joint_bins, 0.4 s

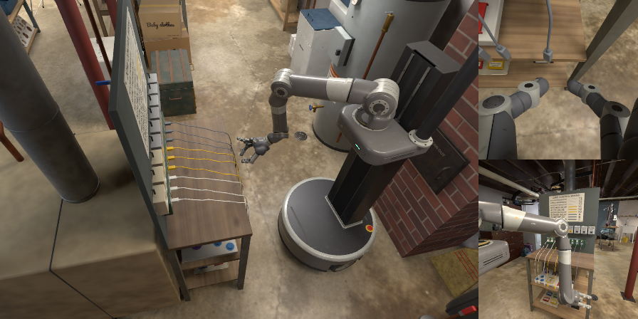R joints 42 94 -14 93 -16 -68 114, 459 -376 557, 69 -17 -71, -18 -98 6, 27, tips 0 -26 176, 30 122 159, 0 24 178, -30 124 157. Torso joints 814. Base. Camera 893 680 1919, -23 -59 -77, -95 32 3

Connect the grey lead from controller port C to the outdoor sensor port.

118 129 148 132 189 139 117 45 128 128 128 128 128 128 128 128 128 128 128 128 128 128 128 128
